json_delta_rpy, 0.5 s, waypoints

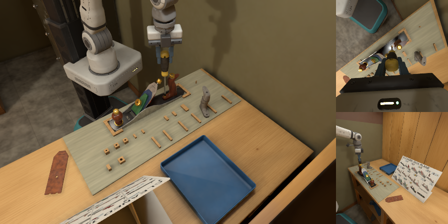R 499 -52 1033, 0 0 -100, 74 68 0, 31. Camera 893 -594 1510, -38 54 -75, 81 58 1

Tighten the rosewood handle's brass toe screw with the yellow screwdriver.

{"arm": {"position": {"x": 1.6, "y": -0.2, "z": 0.8}, "rotation": {"roll": 0.0, "pitch": 0.1, "yaw": -68.9}, "grip": 0.20}}
